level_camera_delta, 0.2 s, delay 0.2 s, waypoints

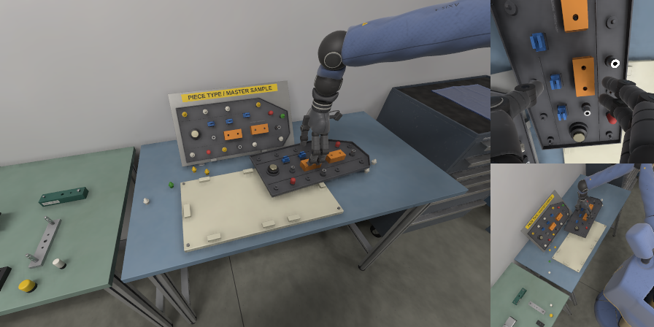R 240 517 619, -1 100 0, 16 0 -99, 89, tips 0 -57 177, 15 55 178, -15 55 178. Head -2 43. Camera 595, 0 68 73, 100 0 0

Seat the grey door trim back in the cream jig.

R498508499501484500501t500500500i500500500m500500500
